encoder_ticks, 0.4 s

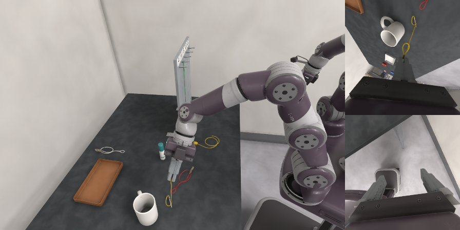R joints 50 -19 2 144 23 46 107, 242 -311 189, 32 5 -95, 14 -99 -1, 94. L joints 22 22 -5 107 136 -51 -50, 409 462 200, -2 57 -82, -82 -48 -31, 3. Torso joints 579. Base. Camera 88 765 789, 55 -58 -60, -77 -64 -9
2622,1833,2073,3681,2307,2570,3264,94,2302,2303,1993,3270,3598,1468,1480,3,579,0,0,2048

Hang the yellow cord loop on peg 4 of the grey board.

2623,1833,2073,3681,2308,2570,3262,94,2246,2181,1951,3279,3608,1447,1579,6,579,0,0,2048
